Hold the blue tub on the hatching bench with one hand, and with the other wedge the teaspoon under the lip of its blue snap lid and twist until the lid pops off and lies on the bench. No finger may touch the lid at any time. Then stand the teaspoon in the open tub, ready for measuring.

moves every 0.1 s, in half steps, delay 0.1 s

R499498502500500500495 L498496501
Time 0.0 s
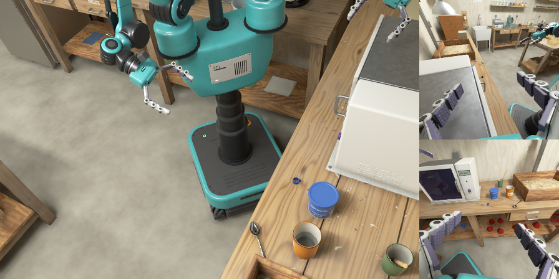C550 R454688450579543457443526422116e427581516 L594664477431539439429478566116e561583551

R504498493497494503500 L490498483499500498500
R512500480492486508490 L476502452495500495500
R520502464486476515500 L463504422492500492500
R526504451483468518484 L458506404491498489500
R529504446480464521500 L455506397487496488500
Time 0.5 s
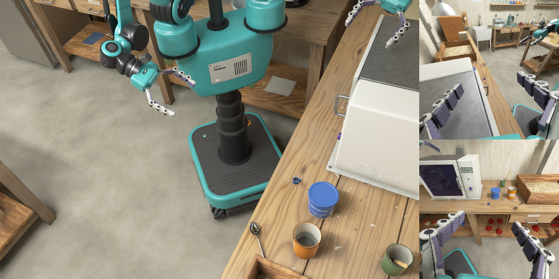C550 R457689445581546463451517415099e429581514 L589665466432539438428482567116e559583548

R531502446478464521495 L456506395485494488500
R531502446477464523500 L454504394480492488500
R531504446477464523494 L452502394480490488500
R532504444477464523500 L448500393478488490500
R532504444478464521495 L446500392476486489500
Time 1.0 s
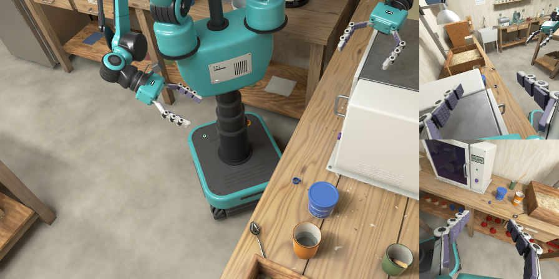C550 R463690435581554475471499404088e431582510 L581667447438537431425495566116e557584543

R532504444478464521500 L443496396473486491500
R532504444478462521495 L440494399473484491500
R531504446477462523500 L437490402471484492500
R532502444477464523494 L433488403471482492500
R532502444477464523500 L430486406471480494500
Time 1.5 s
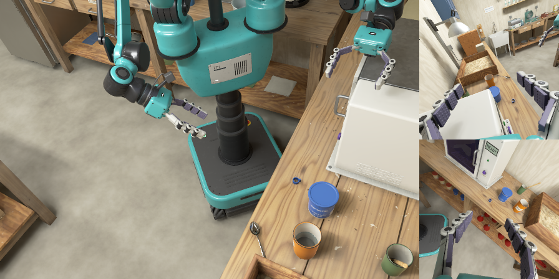C550 R470691422576564489502480402070e435585503 L568666423448526419418513556116e553585535

R530504444480464521495 L425484409470476496500
R530504444480464521500 L423482417469474498500
R530504444478464521494 L423482425469472500497
R532504444477464523500 L428484435470470502500
R532504444477464523495 L434486445474466505500
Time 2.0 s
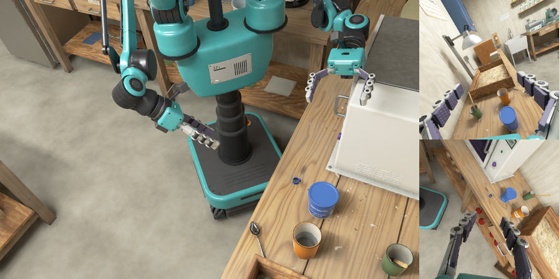C550 R476693410567574497531469410059e440588496 L553664405464509407410524537114e547587526

R532502444477464523500 L444492456477464508500
R532502444477462523494 L453498467483462510500
R532502444477462523500 L465508476489462511500
R532504444477464523495 L476516483494462513500
R532504444478464521500 L486530490502460515500
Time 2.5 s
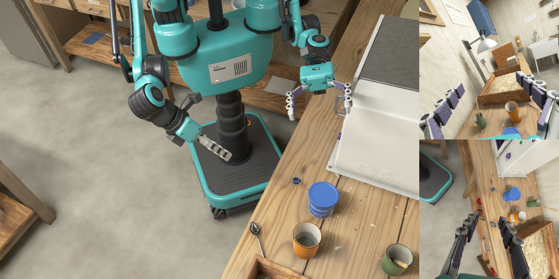C550 R483694398554584501559463428041e445592489 L543664397489496401403521510113e538591517

R532504444478464521494 L496542493508458517497
R532504444478464521500 L505552495514458518500
R532504444477464523500 L511562497520460518500
R532502444477464523495 L515568498522464518500
R532502444477464523500 L512572501526468517500
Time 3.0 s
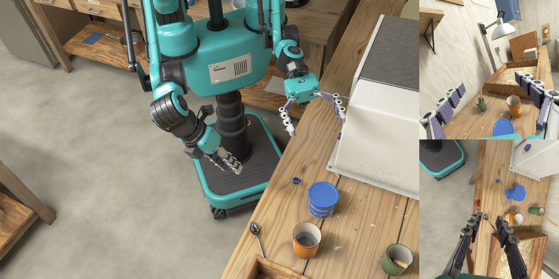C550 R489696386540592500580465452030e451598483 L545675396517505402402509483110e531594512

R532502444477464523496 L512572501528472518500
R532504442477464523500 L512570503530474519500
R532502442477462523500 L509570505531476517500
R532502442478462521500 L506570508531480517500
R532502442478462521500 L504566509531482517500
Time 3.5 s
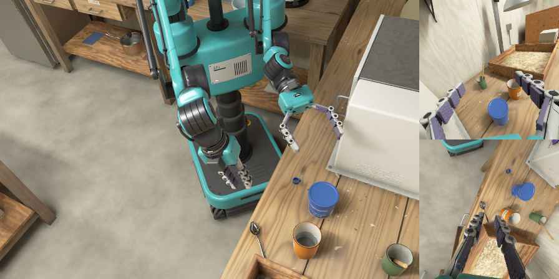C550 R496697373526597495594474480026e457605477 L547690396533527410406502466110e527596509

R532504442477464523500 L499560510529486516500
R532502442477464523500 L497550510525488513500
R532502442477464523500 L497542510522492512500
R532502444478464521500 L498530508516494509500
R529502448480466520500
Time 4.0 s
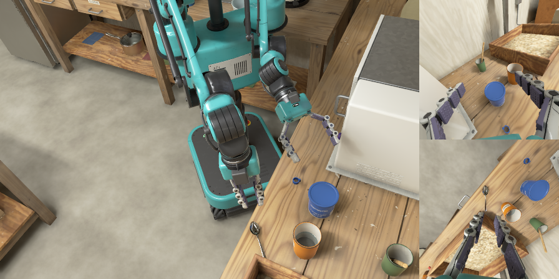C550 R502698361513598485599488509026e464614471 L547701397536545418409500459110e526597508

R525500455481470518500 L499504504
R520500464484476514500
R515498475487482511500
R509498488
L499496502
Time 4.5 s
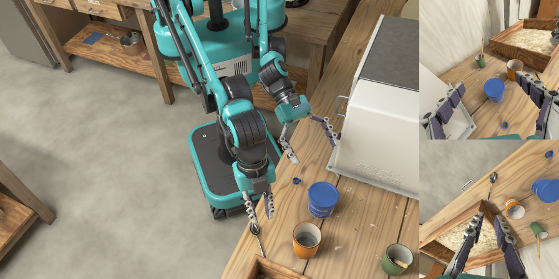C550 R506699354506597477597500526026e468619469 L546702397536547420409500459110e526597508

L499496502500500500497
R499496502
hold
hold
hold
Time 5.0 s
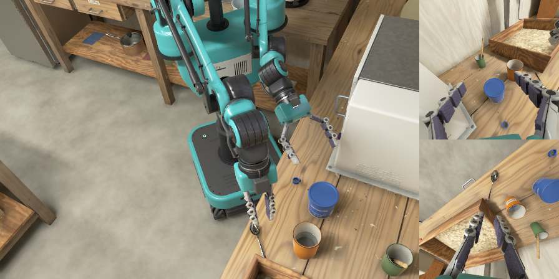C550 R506699353506597476597500526026e468619469 L546702397536547420409500459107e526597508

hold
hold
R499494504 L499494504
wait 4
R499498502 L501498502
R499506502e502522494 L501508502e501516496
R499520504e502536494 L501522502e501530496
R501538502e502554494 L499538502e501546496
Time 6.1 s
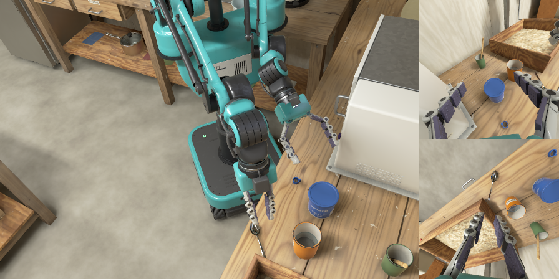C550 R506699353506597476597500526026e468619469 L546702398536547420409500459107e526597509

R501552502e502564492 L499552502e500558492
R501564502e502570492 L499564502e499568487
R499566502e502572492 L499566502e499570487
R499564502e502572492 L499564502e501568488
R499558502e502570492 L499556502e500564492
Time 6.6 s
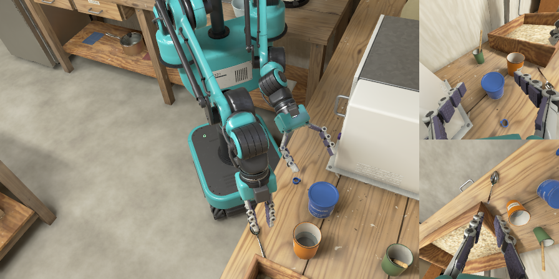C550 R506712354506597476597500526026e468632469 L546715398537547420409500459107e525611507

R499554504e502568494 L501554504e501562496
R501554504e502570494 L501554502e501562496
R501554502e502570494 L501556502e501564496
R501554502e502570494 L499556502e502562494
R499554502e502570494 L499554502e500562494
